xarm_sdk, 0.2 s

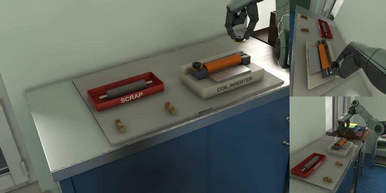R 718 -201 162, 0 1 -100, 59 81 1, 12, tips 19 35 148, 20 78 150, 9 54 75, -14 52 68. Camera -280 421 644, 82 -22 -52, -31 -95 -9
arm.set_servo_cartesian([717.8, -201.1, 161.9, 179.7, -0.1, 144.1])
arm.set_gripper_position(88)
arm.move_thumb(18.9, 35.2, 148.1)
arm.move_index(20.5, 78.1, 149.6)
arm.move_middle(8.6, 54.4, 75.4)
arm.move_ring(-13.5, 52.1, 67.7)

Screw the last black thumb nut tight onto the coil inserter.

arm.set_servo_cartesian([723.2, -213.4, 162.8, 179.9, 0.5, 146.1])
arm.set_gripper_position(0)
arm.move_thumb(21.1, 49.9, 144.2)
arm.move_index(22.5, 64.4, 145.7)
arm.move_middle(8.6, 54.4, 75.3)
arm.move_ring(-13.5, 52.2, 67.7)
